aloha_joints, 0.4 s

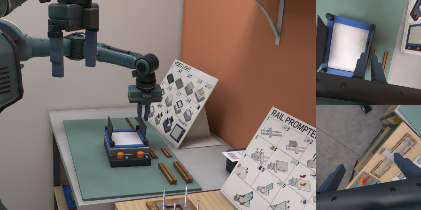R joints 143 59 -103 109 -53 112 -100, 333 -270 444, 0 0 -100, 43 90 0, 110. L joints 83 52 -88 89 74 -96 -45, 498 355 141, -3 27 -96, 99 15 1, 13. Torso joints 437. Base. Camera 431 -1147 620, 8 96 -28, 100 -7 4
[1.441, 0.915, -1.541, 1.555, 1.296, -1.682, -0.777, 0.12, 2.495, 1.025, -1.792, 1.906, -0.921, 1.948, -1.748, 1.00, 0.437, 0.000, 0.000, 0.000]

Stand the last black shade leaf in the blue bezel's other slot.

[1.475, 0.918, -1.520, 1.562, 1.316, -1.733, -0.786, 0.12, 2.495, 1.025, -1.792, 1.905, -0.921, 1.948, -1.748, 1.00, 0.436, 0.000, 0.000, 0.000]
